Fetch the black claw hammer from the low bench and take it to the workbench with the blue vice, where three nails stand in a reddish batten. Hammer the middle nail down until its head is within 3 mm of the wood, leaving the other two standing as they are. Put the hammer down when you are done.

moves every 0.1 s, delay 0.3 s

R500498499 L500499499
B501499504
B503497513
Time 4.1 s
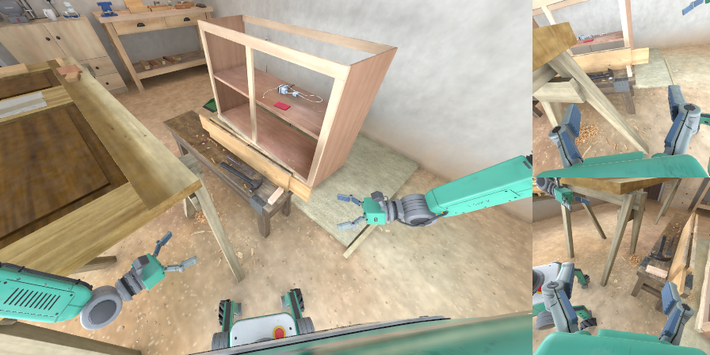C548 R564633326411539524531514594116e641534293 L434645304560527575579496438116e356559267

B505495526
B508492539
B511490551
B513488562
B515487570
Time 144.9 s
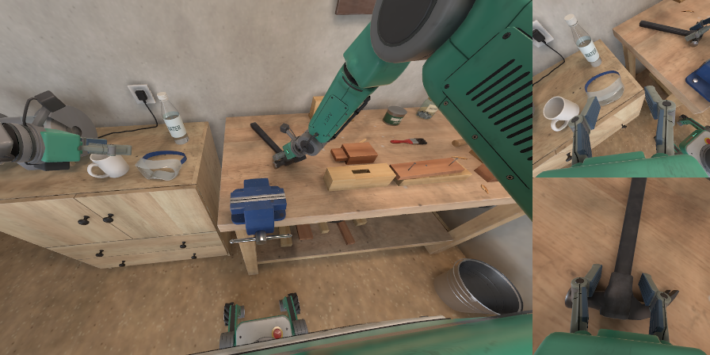C548 R521620384467577555587502550059e551504314 L409569337528564571594498466069e341530233

R511457483
R512456483500499500507
R512456483
R511456483500500500510
R510459484
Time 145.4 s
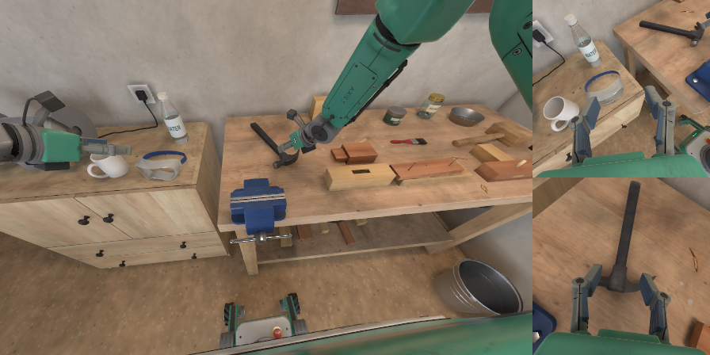C548 R525602377467577555587502549059e554488307 L409569337528564571594498466069e341530233

R509464486
R508471489
R506477491
R504486494
R502494497
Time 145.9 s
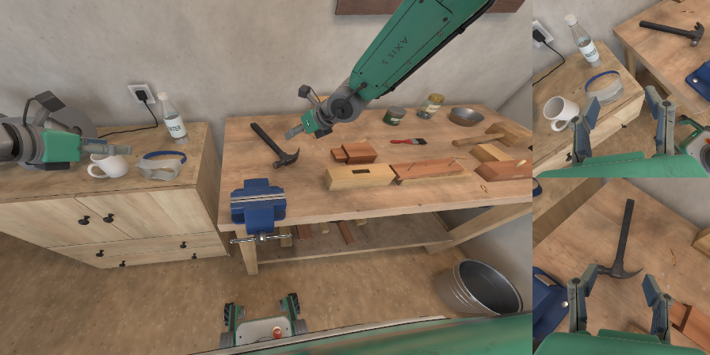C548 R530582369467577555587502550069e563471295 L409569337528564571594498466069e341530234

hold
hold
hold
hold
R502500499
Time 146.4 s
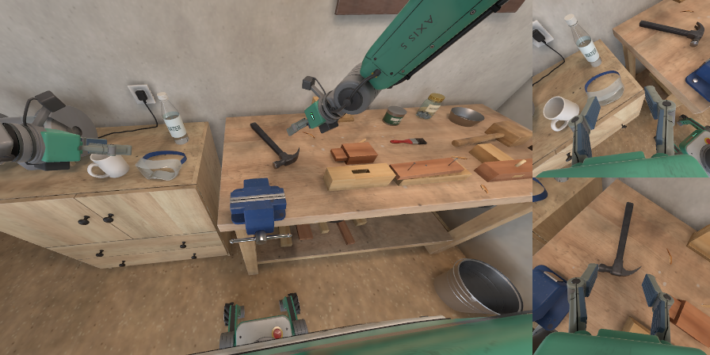C548 R531578368467577555587502550069e567467291 L409569337528564571594498466069e341530233

R502500500
R502500500
hold
hold
hold
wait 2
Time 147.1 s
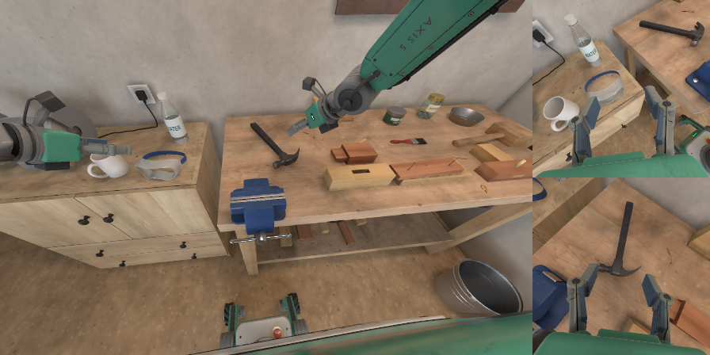C548 R531578368467577555587502550069e567467292 L409569337528564571594498466069e340530233

hold
hold
hold
hold
hold
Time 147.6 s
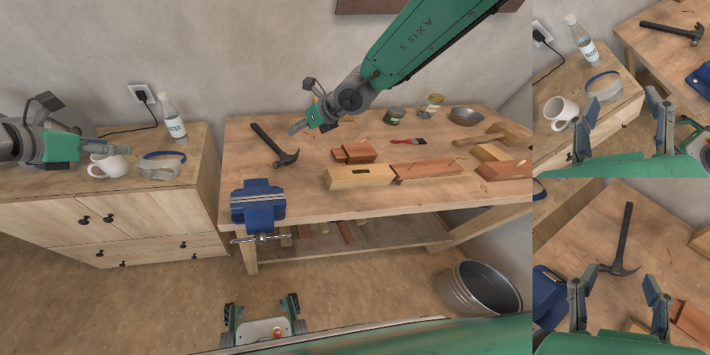C548 R531578368467577555587502550069e567467292 L409569337528564571594498466069e340530233

done
